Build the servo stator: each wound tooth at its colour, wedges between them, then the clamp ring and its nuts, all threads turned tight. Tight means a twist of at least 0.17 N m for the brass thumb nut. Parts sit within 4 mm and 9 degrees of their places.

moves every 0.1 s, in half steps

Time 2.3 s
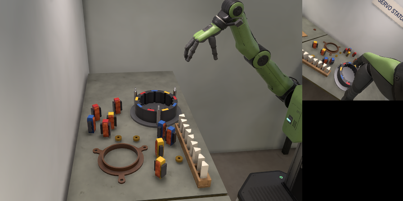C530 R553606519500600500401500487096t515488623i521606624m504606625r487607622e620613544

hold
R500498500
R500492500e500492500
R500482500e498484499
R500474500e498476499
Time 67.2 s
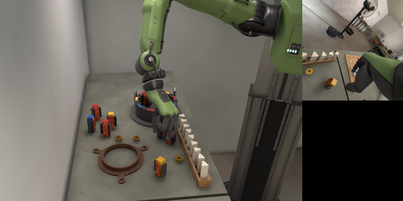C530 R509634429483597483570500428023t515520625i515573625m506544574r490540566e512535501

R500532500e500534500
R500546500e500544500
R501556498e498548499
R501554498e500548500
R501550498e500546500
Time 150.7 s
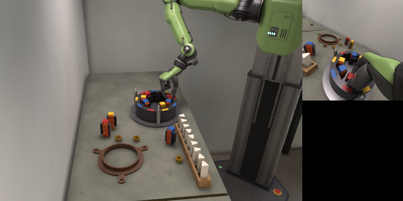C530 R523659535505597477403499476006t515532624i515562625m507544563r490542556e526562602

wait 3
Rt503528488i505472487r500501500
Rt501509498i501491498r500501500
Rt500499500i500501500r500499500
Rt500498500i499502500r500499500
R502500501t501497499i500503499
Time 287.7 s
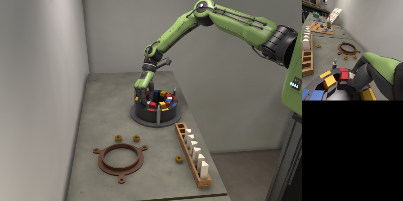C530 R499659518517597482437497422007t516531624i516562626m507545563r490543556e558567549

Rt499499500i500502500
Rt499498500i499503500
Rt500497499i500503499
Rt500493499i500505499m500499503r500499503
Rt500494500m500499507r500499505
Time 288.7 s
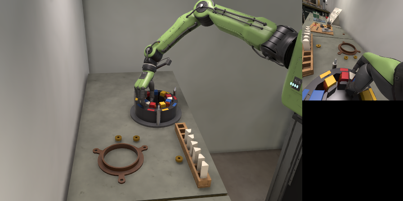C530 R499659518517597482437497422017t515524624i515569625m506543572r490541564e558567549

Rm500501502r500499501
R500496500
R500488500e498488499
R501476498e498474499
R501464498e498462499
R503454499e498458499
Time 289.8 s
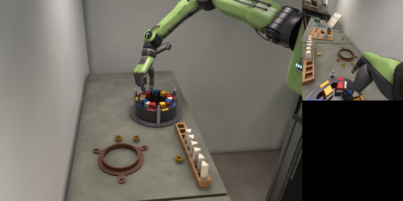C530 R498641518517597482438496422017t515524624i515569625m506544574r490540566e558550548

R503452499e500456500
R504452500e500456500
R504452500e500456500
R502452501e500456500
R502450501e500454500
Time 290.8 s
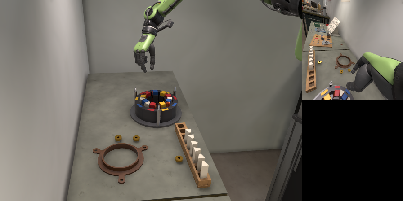C530 R499617518517597482437497422017t515524624i515569625m506544574r490540566e558525549

hold
hold
hold
hold
hold
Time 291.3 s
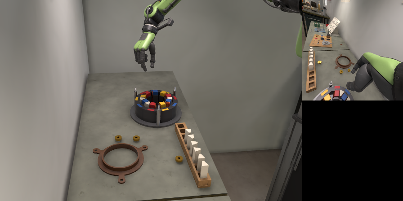C530 R499616518517597482437497422017t515524624i515569625m506544574r490540566e558524549

B500500501
B500500505
B500500513
B500500523
B500500533
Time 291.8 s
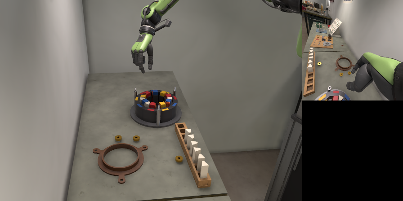C530 R497616513517597483440497420017t515524624i515569625m506544574r490540566e555524546

R500498496 B500500541
R500498496 B500500548
B500500555
B500500562
B500500568
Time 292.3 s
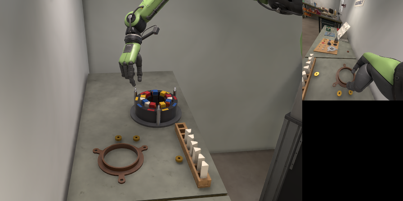C530 R487616480521597487458497409017t515524624i515569625m506544574r490540566e539524527

R501500496 B500500572
B500500577
R501498498 B500500580
B500500582
B500500583
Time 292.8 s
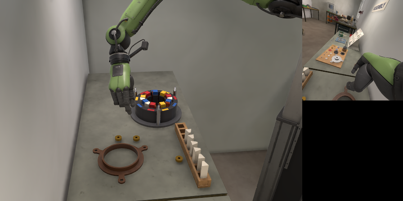C530 R485616438523597493484497401017t515524624i515569625m506544574r490540566e521524494

B500500583
B500500582
B500500580
B500500578
B500500574
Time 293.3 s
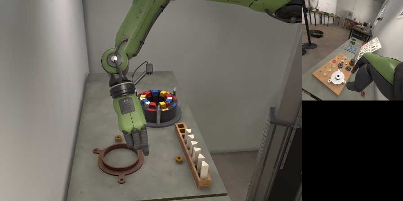C530 R496616391524597500514497401017t515524624i515569625m506544574r490540566e514524455

B500500568
B500500562
B500500556
B500500549
R499500502 B500500541
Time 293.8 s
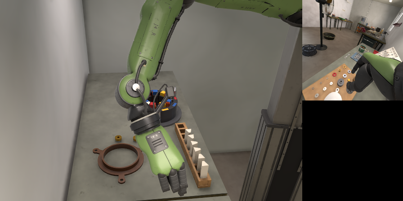C530 R515616357524597506537497407017t515524624i515569625m506544574r490540566e517524426

B500500533
B500500524
B500500515
R499500504
B494500501
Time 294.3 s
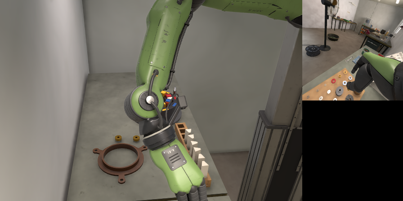C530 R521616349523597508543497410017t515524624i515569625m506544574r490540566e519524416

B485500499
B473500499
B462500499
B453500499
B445500499
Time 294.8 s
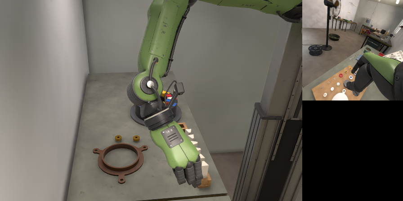C530 R521616368523597508543497410017t515524624i515569625m506544574r490540566e520524432

B440500499
B436500499
R500498500 B434500499
B432500499
B434500499
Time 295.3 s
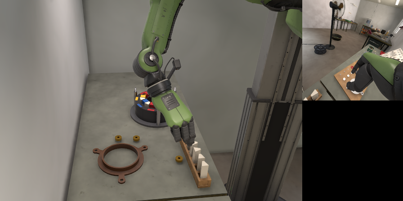C530 R523616403523597507542497410017t515524624i515569625m506544574r490540566e522524466

B438500499
B444500500
B451500500
B459500500
B470500499
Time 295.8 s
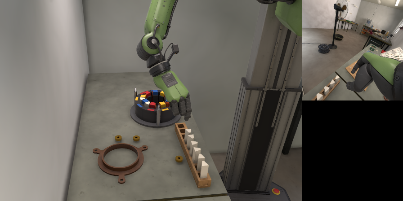C530 R524616431523597507542496409017t515524624i515569625m506544574r490540566e523524495

B480500499
hold
B499500493
B501500483
B500500478
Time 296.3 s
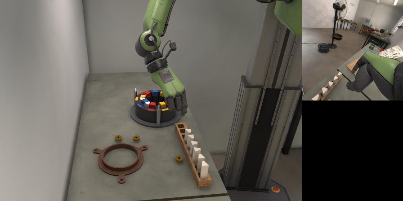C530 R521616437523597507539497408017t515524624i515569625m506544574r490540566e523524503

B500500485
hold
hold
hold
hold
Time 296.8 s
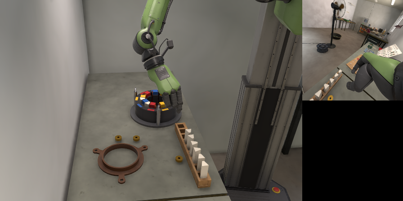C530 R519616440524597506538497407017t515524624i515569625m506544574r490540566e522524507

hold
hold
hold
hold
hold
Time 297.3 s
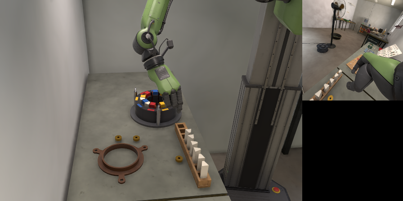C530 R520616440523597506538497407017t515524624i515569625m506544574r490540566e522524507

R506500500497492501500t500498500i500502500
R512498502494484504500
R518498502493476506500
R523498502491470507500
R523498502490468509500
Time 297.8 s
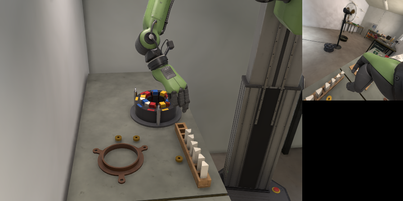C530 R523616440518598505553494415020t515522624i515571625m506544574r490540566e522523505

R521498501490468509500
R522500504491468507500
R522500504489468507500
R520500503489468507500
R520500503491468507500
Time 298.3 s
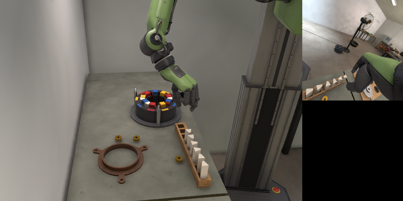C530 R528616441510600498578492438020t515522624i515571625m506544574r490540566e523521503

R521500501491468507500
R521502501491468507500
R521502501489468507500
R520500503489468507500
R520500503490468505500
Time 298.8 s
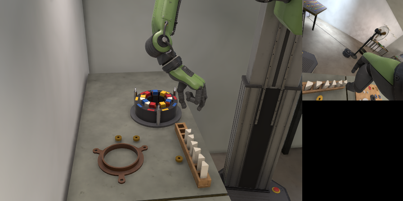C530 R533616441505599491593492464020t515522624i515571625m506544574r490540566e525519498

R519502501491468507500
R520502499491468507500
R520502499489468507500
R517504500490468505500
R517504500490468505500
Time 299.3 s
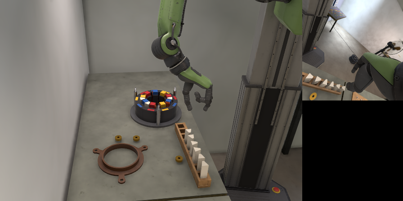C530 R538617441503598482600496494020t515522624i515571625m506544574r490540566e527517492

R518504498490468505500
R518504498490470505500
R514504497492476504500
R510502497495484502500
hold
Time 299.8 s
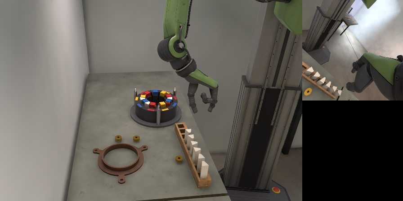C530 R542618440504597476599500515020t515522624i515571625m506544574r490540566e530515487

R500500500500498500500
hold
R500500500
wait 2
R500502500
R500512500e500512500
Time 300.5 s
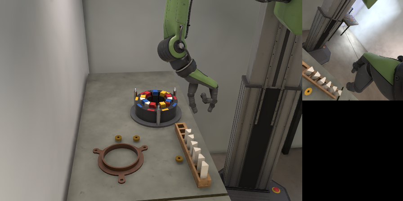C530 R542618440504597476599500516020t515522624i515571625m506544574r490540566e530515487

R500526500e500528500
R501540498e500540500
R501550498e501544498
R501556498e501548498
R501554498e501546498
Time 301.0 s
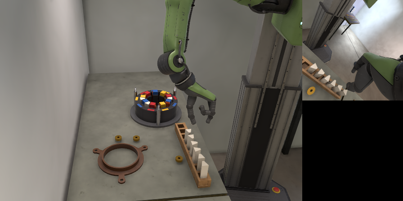C530 R542629440503597476599501516020t515522624i515571625m506544574r490540566e530526487

R501550498e501546498
R501546498e500544500
R501544496e500544500
R501548496e500544500
R501550498e500546500
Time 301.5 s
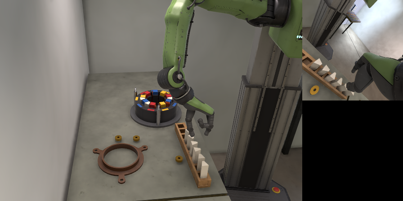C530 R542643440503597476599501516020t515522624i515571625m506544574r490540566e530538487

R501548498e500546500
R499542497e500544500
R499534497e499542502
R501520498e499528502
hold
